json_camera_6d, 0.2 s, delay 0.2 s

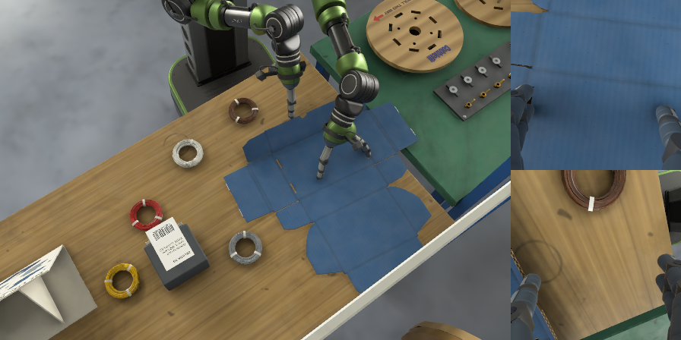R 78 -221 1346, -6 31 95, -31 -91 28, 126, tips 0 -71 148, 12 74 147, -12 74 147. L 243 -21 1323, 22 68 69, -87 45 -17, 126, tips 0 76 145, 12 -74 147, -12 -75 146. Base. Camera 1217, 0 -41 -91
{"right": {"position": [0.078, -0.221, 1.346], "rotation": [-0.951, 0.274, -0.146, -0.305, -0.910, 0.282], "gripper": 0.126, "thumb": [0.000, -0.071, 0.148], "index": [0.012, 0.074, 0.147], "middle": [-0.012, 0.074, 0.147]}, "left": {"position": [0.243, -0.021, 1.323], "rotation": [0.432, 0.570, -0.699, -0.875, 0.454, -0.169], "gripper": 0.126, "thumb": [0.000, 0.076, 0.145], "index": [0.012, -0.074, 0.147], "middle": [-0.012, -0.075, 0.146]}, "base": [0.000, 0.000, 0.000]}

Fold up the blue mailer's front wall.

{"right": {"position": [0.065, -0.231, 1.388], "rotation": [-0.949, 0.280, -0.146, -0.311, -0.909, 0.278], "gripper": 0.126, "thumb": [0.000, -0.080, 0.144], "index": [0.012, 0.074, 0.147], "middle": [-0.012, 0.074, 0.147]}, "left": {"position": [0.241, -0.016, 1.341], "rotation": [0.413, 0.603, -0.682, -0.880, 0.458, -0.127], "gripper": 0.118, "thumb": [0.000, 0.071, 0.147], "index": [0.012, -0.074, 0.147], "middle": [-0.012, -0.065, 0.150]}, "base": [0.000, 0.000, 0.000]}
